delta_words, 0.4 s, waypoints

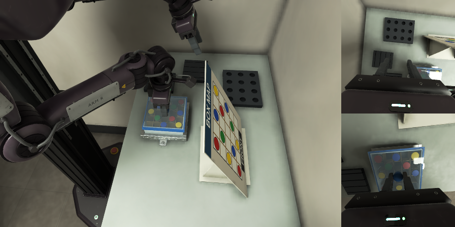R -52 631 484, 0 100 0, -10 0 -99, 26. L 65 501 648, 38 92 -4, -11 0 -99, 50. Base. Camera 708, -4 80 59, 100 5 0

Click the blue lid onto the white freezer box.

R left 1 down 17 near 2 tipaway 0 close 9 L left 1 near 1 tipaway 0 B499500500
